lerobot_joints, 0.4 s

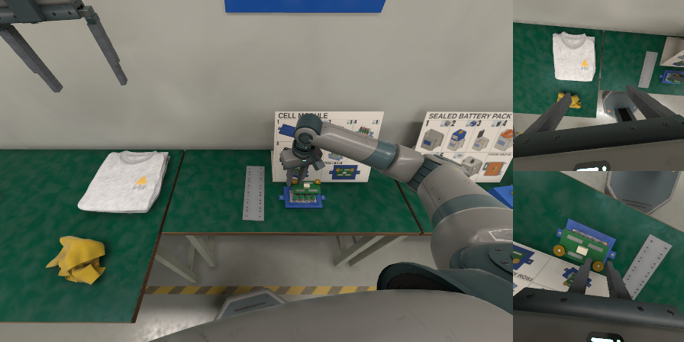R joints 47 45 -59 114 62 -99 56, 524 -255 900, 0 0 -100, -3 100 0, 34. L joints 120 38 -102 86 112 -98 47, 637 258 1300, 0 0 -100, 0 -100 0, 128. Torso joints 817. Base. Camera 129 -17 1535, 59 -13 -79, -22 -98 0
{"right_j1.pos": 46.8, "right_j2.pos": 45.0, "right_j3.pos": -59.2, "right_j4.pos": 113.5, "right_j5.pos": 61.7, "right_j6.pos": -98.8, "right_j7.pos": 56.2, "right_grip.pos": 27, "left_j1.pos": 119.5, "left_j2.pos": 38.4, "left_j3.pos": -102.2, "left_j4.pos": 86.3, "left_j5.pos": 112.4, "left_j6.pos": -98.0, "left_j7.pos": 47.1, "left_grip.pos": 100, "t1.pos": 817.4, "forward.pos": 0.0, "left.pos": 0.0, "turn_left.pos": 0.0}

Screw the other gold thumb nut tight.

{"right_j1.pos": 53.5, "right_j2.pos": 47.4, "right_j3.pos": -68.3, "right_j4.pos": 113.5, "right_j5.pos": 65.3, "right_j6.pos": -93.4, "right_j7.pos": 0.1, "right_grip.pos": 27, "left_j1.pos": 119.6, "left_j2.pos": 38.3, "left_j3.pos": -102.2, "left_j4.pos": 86.2, "left_j5.pos": 112.4, "left_j6.pos": -98.1, "left_j7.pos": 47.0, "left_grip.pos": 100, "t1.pos": 816.0, "forward.pos": 0.1, "left.pos": -0.1, "turn_left.pos": 0.0}
